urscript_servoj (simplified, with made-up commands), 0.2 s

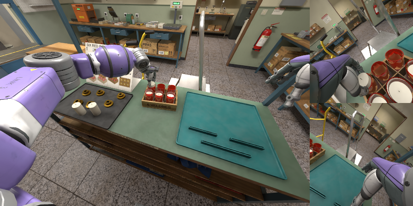R joints 119 66 -79 115 -107 82 -130, 497 -253 307, 0 0 -100, 100 0 0, 96, tips 15 -12 123, 21 106 124, 4 106 125, -13 107 122. L joints 104 41 -94 75 62 -53 45, 658 228 120, 0 1 -100, -100 0 0, 39, tips 15 -18 125, 23 -73 126, 6 -72 125, -10 -43 56. Torso joints 477. Base. Camera 139 26 509, 66 23 -72, 32 -95 0
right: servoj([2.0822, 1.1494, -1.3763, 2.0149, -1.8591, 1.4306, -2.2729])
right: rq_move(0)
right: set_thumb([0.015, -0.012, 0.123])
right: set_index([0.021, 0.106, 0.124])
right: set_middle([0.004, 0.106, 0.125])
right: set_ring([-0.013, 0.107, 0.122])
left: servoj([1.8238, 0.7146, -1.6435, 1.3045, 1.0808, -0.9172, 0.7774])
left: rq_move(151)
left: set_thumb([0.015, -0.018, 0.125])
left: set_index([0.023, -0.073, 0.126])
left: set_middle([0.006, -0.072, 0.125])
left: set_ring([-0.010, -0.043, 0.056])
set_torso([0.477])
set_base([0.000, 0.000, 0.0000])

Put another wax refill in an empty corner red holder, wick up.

left: rq_move(147)
left: set_index([0.023, -0.075, 0.126])
left: set_middle([0.006, -0.073, 0.125])
set_base([0.000, 0.000, 0.0002])
